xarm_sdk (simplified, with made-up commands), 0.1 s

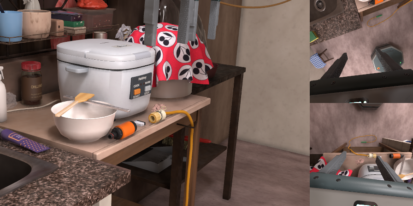R 708 -163 273, 0 3 -100, 15 99 3, 101. L 579 292 323, 3 3 -100, -18 -98 -3, 97. Camera 112 1138 457, 48 -83 -27, -86 -51 5
right.set_servo_cartesian([707.7, -162.7, 273.1, 178.3, -0.3, 171.7])
right.set_gripper_position(670)
left.set_servo_cartesian([578.6, 292.2, 322.9, -178.3, -1.2, -10.2])
left.set_gripper_position(644)

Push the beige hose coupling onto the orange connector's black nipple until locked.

right.set_servo_cartesian([718.6, -154.4, 246.0, 174.4, -1.2, 155.7])
right.set_gripper_position(590)
left.set_servo_cartesian([618.3, 251.4, 280.5, -174.7, -3.4, -28.8])
left.set_gripper_position(558)
